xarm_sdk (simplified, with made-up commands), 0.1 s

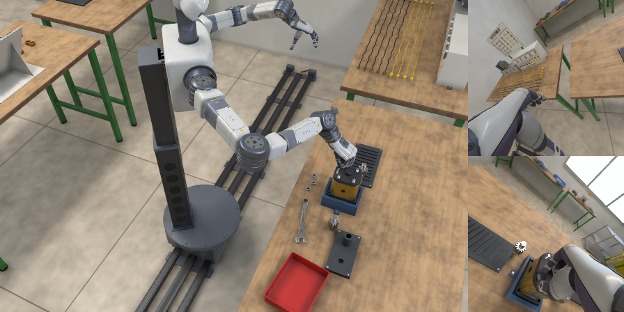R 567 -450 183, -1 -1 -100, 80 -60 0, 4, tips 15 33 124, 17 60 126, 7 44 66, -10 40 59, -21 40 54. L 590 205 298, 0 0 -100, -100 0 0, 96, tips 15 12 123, 21 -106 124, 4 -106 125, -13 -107 122, -28 -104 102. Base. Camera 9 -1438 1372, 9 68 -73, 99 -17 -3
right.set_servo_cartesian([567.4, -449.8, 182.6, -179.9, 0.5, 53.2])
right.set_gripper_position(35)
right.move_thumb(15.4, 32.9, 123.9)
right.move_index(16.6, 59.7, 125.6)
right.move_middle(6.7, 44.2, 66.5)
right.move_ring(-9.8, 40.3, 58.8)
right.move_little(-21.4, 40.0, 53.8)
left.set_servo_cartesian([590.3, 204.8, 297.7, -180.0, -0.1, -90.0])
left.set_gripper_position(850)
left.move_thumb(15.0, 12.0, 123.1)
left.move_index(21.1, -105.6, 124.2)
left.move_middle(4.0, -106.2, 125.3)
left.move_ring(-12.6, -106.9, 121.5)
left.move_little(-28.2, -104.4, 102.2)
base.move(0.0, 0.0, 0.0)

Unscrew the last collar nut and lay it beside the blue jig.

right.set_servo_cartesian([567.6, -449.4, 182.6, -179.8, 0.0, 79.0])
right.set_gripper_position(0)
right.move_thumb(16.2, 45.7, 120.0)
right.move_index(18.5, 44.9, 120.5)
right.move_middle(6.7, 44.2, 64.5)
right.move_ring(-9.8, 40.9, 57.5)
right.move_little(-21.3, 40.9, 52.4)
left.set_servo_cartesian([590.4, 205.1, 297.6, -180.0, 0.0, -90.0])
